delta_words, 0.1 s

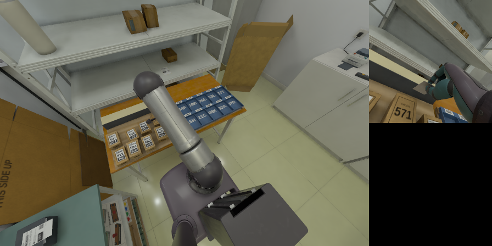R -215 710 615, -29 80 53, -30 -60 74, 0, tips 15 41 123, 16 54 125, 6 44 69, -10 41 61, -21 40 55. Base. Camera 1619, 0 83 56, 100 0 0

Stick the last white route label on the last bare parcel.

R left 12 down 9 near 27 tipnear 2t500501500i500498499m500500500r500500500l500500501 B500500500
